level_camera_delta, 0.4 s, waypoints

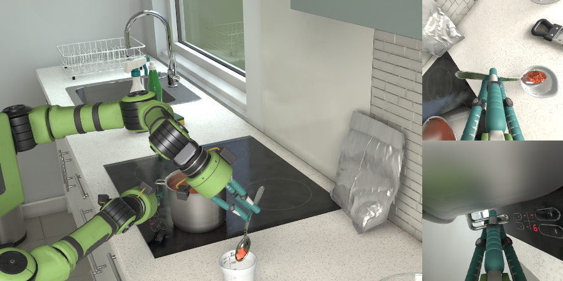R -179 647 1269, 25 28 93, 42 83 -36, 12. L 46 563 1016, 66 75 6, 6 3 -100, 17. Camera 710, -2 37 93, 100 6 0

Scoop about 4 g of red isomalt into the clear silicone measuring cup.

R500500500500500500488 L482483490521496469483
